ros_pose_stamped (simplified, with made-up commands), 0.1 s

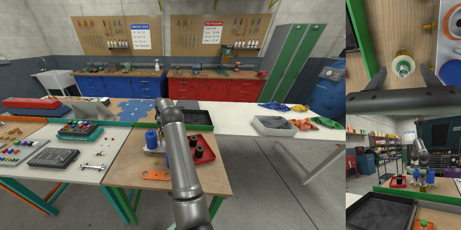R 671 -221 100, 0 0 -100, -79 61 0, 74. Base. Camera 7 101 694, 70 -46 -55, -54 -84 0
pose: {position: {x: 0.6712, y: -0.2211, z: 0.1004}, orientation: {x: 0.441, y: -0.897, z: -0.002, w: 0.001}}
gripper: {position: 0.0744}
base: {forward: 0.0000, left: 0.0000, turn_left: 0.000}

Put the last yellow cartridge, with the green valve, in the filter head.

pose: {position: {x: 0.6713, y: -0.2211, z: 0.0745}, orientation: {x: 0.441, y: -0.897, z: -0.001, w: 0.000}}
